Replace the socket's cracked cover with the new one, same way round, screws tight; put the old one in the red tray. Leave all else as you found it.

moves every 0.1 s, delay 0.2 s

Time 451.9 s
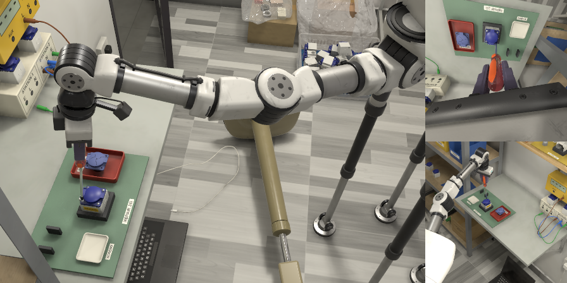C552 R432707406483598495500495400022e528675416

R499509500491559497500
R499509500490558497500
R499509500490558497500
R499509500490558497500e499499500
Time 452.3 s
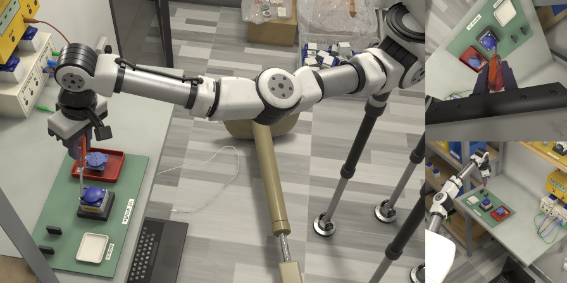C552 R432707406483598495435485426022e528675416

R499509499490558497500e500498499
R499509499490558497500
R498508499490558497500
R498508499490558497500
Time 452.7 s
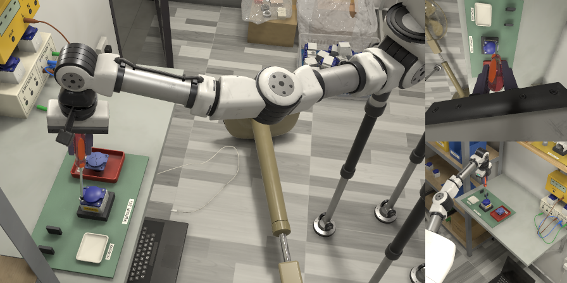C552 R432707406484599495402484508022e528674415

R498508499490558497500
R498508499490558498500
R498508500490555498500e503501496
R498508500494536499500
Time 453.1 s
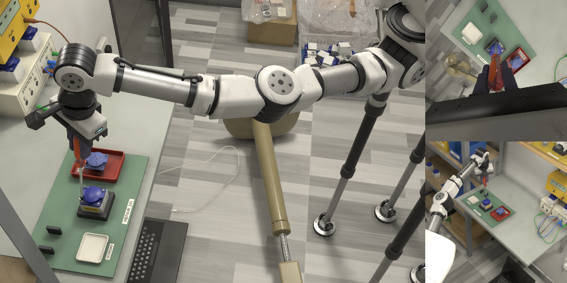C552 R432707406484599495438494578022e528674416

hold
R497508499500504500500
hold
R497508500500501500500
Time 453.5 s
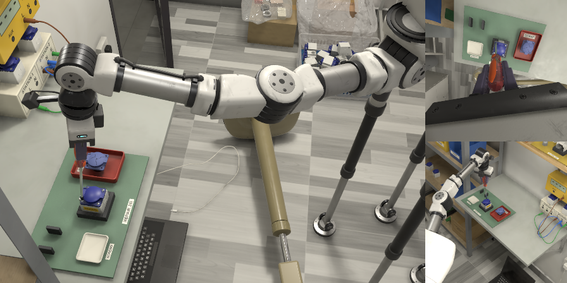C552 R432707406484599495474501597022e528673415

R498508500
R498504500
R499500500
R499497500
